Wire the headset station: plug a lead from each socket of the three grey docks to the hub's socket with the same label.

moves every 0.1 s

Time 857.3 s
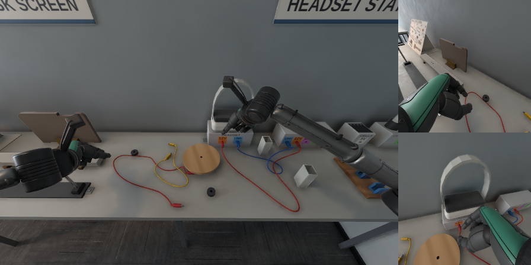C541 R524588356454587517556513582009t515530625i516563626m506544574r490540566l479539560e599566277 L420595331531580552586500449007t515470625i515437626m506457574r490460566l478461560e371538233 E500535

R469499511504493501500
R470499510504494501500e482501513
R470501510504494500500e482500513
R469503511504494500500e480501512
R467509511503493501500e478505511
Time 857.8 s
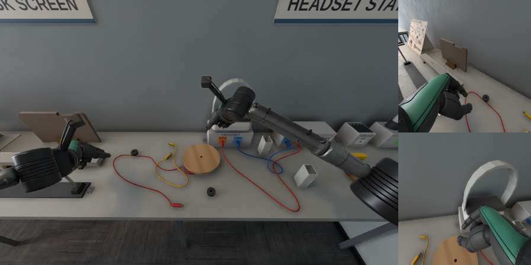C541 R509589361452586517546509588009t515530625i516563626m506544574r490540566l479539560e589566284 L420595331531580552586500449007t515470625i515437626m506457574r490460566l478461560e371538232 E500535

R465514511504493501500e477506509
R464521511504493501500
R463526513504494500500
R462533513504494500500
R460536513504494501500
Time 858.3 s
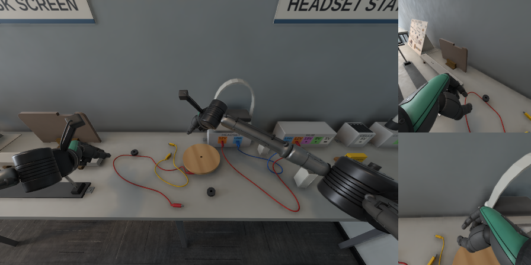C541 R492598367450585516537504593009t515530625i516563626m506544574r490540566l479539560e575571288 L420595331531580552586500449007t515470625i515437626m506457574r490460566l478461560e371538233 E500535

R464538511504494501500
R472538509503495500500e474509501
R483534505e483507499
R493526502
R499517500500500501500
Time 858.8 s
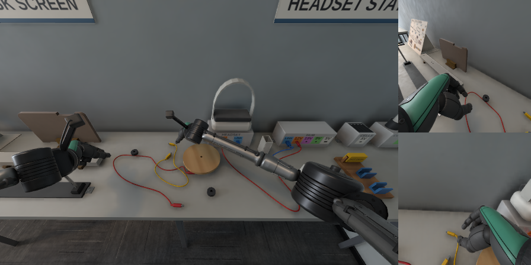C541 R478617371448584515529500596009t515530625i516563626m506544574r490540566l479539560e564575288 L420595331531580552586500449007t515470625i515437626m506457574r490460566l478461560e371538232 E500535

hold
hold
hold
hold
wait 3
R497502501
